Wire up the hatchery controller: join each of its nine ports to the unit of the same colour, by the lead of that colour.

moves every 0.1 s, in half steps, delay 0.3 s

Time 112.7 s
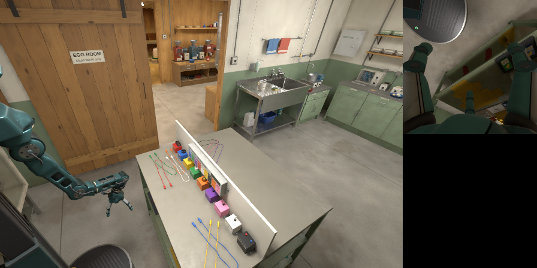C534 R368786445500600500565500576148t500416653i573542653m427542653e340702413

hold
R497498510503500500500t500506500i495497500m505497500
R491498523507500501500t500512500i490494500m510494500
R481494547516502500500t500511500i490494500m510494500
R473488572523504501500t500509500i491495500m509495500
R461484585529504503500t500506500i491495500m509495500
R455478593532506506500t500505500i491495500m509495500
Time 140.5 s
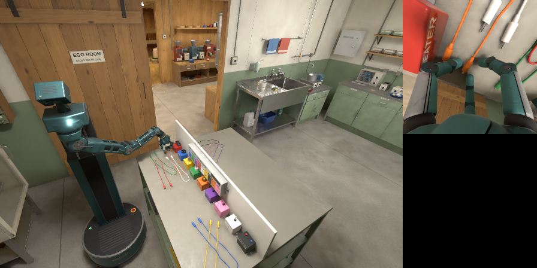C534 R429766575500600499412500453036t500474652i523513653m477513653e368717520

hold
hold
Rt500503500i497498500m502499500
Rt500505500i496497500m504498500
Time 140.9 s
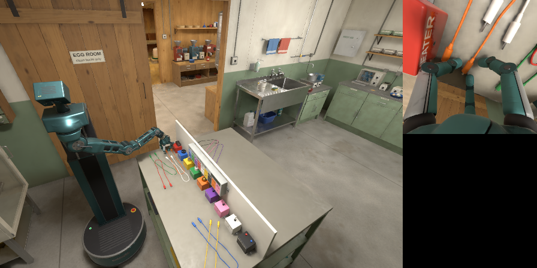C534 R429767576501600500412500453036t500474652i523513652m477513652e368717520

hold
Rt500505500i496497500m504498500
Rt500505500i496497500m504498500
Rt500505500i496498500m504498500
Rt500505500i496498500m504498500
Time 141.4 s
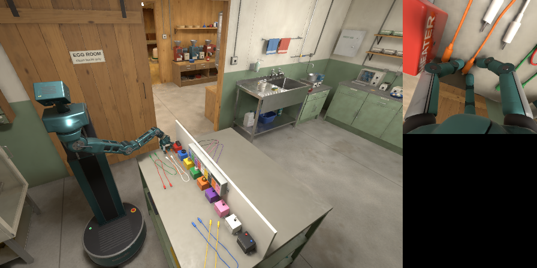C534 R429767576501600500412500453028t500479652i520511652m480511652e368717520

Rt500505500i496498500m504498500
Rt500499500i496498500m499500500
Rt500502499i497499499m502499499
Rt500505497i494496497m507496497
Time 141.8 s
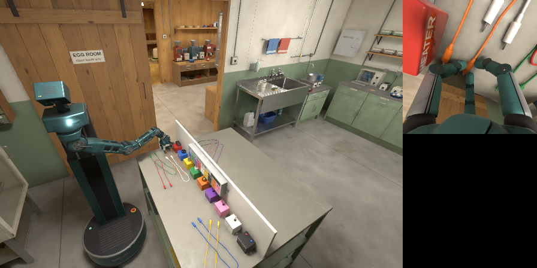C534 R429767576501600500412501453019t500484653i516509653m483510652e368717520

Rt500508497i493496496m509495496
Rm507496497
Rm504497498
Ri494496497
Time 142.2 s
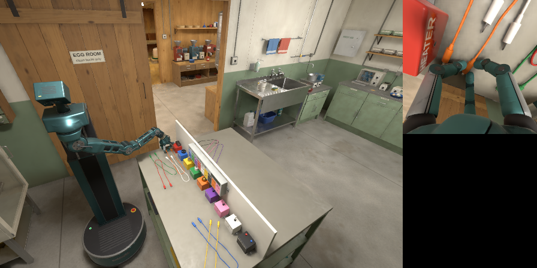C534 R429767576501600500412501453016t500484652i515508652m486508651e368717520

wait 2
R497500500
R497492500
R498486499
R500478500t500505497i497497498m501498499
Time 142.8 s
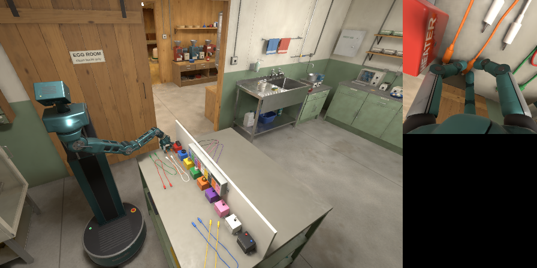C534 R429767576501600500412501453015t500484652i514508652m486508651e368717520

R498470499i497496498m501498499
R495460496i497496498m500498499
R491448492i497496499m501498500
R487434491502502501500t500506498i497496498m501498500
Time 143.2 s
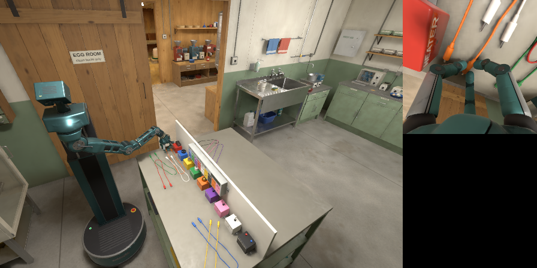C534 R429763576501600500412500453016t500484652i514508652m486508651e368717520

R485420487504502501500i497496498m501498500
R487410484509502502500i496495498m502497499
R493404481516504506500t500507497i496495497m503497498
R500396482523506507500i495494497m503496498
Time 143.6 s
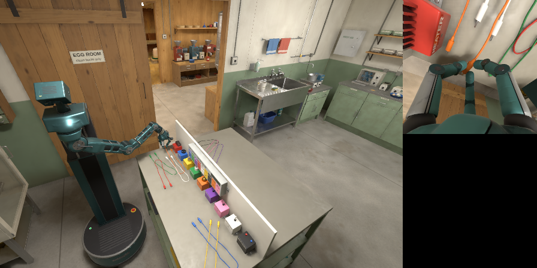C534 R427749574501600501411501454016t500484652i514508652m486508652e368716520

R506392481528508508500t500508497i495494497m503496498
R506388481529508509500t500508496i495494497m502497498
R506388481529508509500i495494497m502497499
R506388481530508508500t500505498i498495498m499498500
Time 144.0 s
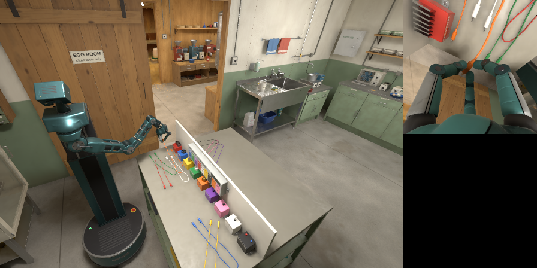C534 R426728570497598517409505458015t500485652i514508652m486508651e373713518

R506390481530508508500t500505498i498495498m499498500
R506390481530508508500t500506497i498495498m500498499
R507388482530508508500i498495498m500498499
R507388482530508508500i498495498m500498500
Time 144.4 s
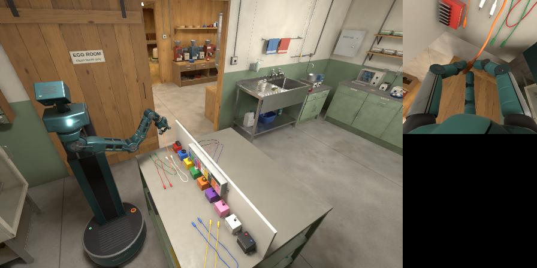C534 R427707567494593536407508464016t500484652i514508652m486508652e380707516

R506390481532508509500i497495498m500498500
R506390481532508509500i497495498m500498500
R506390481530508508500i497495498m500497499
R506390481532508506500i497495498m500497499
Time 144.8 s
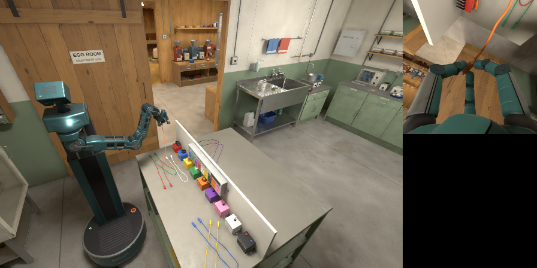C534 R428680564491580559404510473016t500485652i515508652m486508652e391694510

R506392481532508506500i497495498m500497499
R506392481532508509500i497495498m499498500
R506390481532508509500i497495498m499498500
R504390483532508506500i497495498m499498500
